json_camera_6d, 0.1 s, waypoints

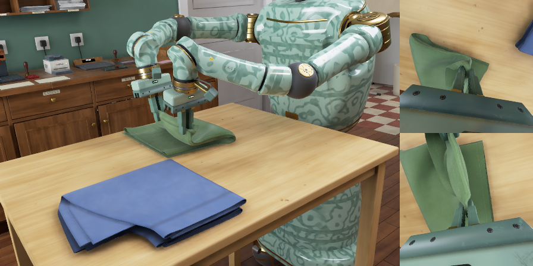R -122 -50 1142, 21 95 23, -80 30 -52, 8. L -39 -13 1033, -2 84 54, -80 31 -52, 10. Base. Camera 406, -5 -94 -34
{"right": {"position": [-0.122, -0.050, 1.142], "rotation": [0.563, 0.077, -0.823, -0.800, 0.301, -0.519], "gripper": 0.008}, "left": {"position": [-0.039, -0.013, 1.033], "rotation": [0.603, 0.440, -0.666, -0.798, 0.307, -0.520], "gripper": 0.010}, "base": [0.000, 0.000, 0.000]}

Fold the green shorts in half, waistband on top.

{"right": {"position": [-0.135, -0.035, 1.140], "rotation": [0.561, 0.077, -0.824, -0.799, 0.312, -0.515], "gripper": 0.006}, "left": {"position": [-0.053, 0.001, 1.032], "rotation": [0.602, 0.438, -0.668, -0.798, 0.295, -0.525], "gripper": 0.006}, "base": [0.000, 0.000, 0.001]}
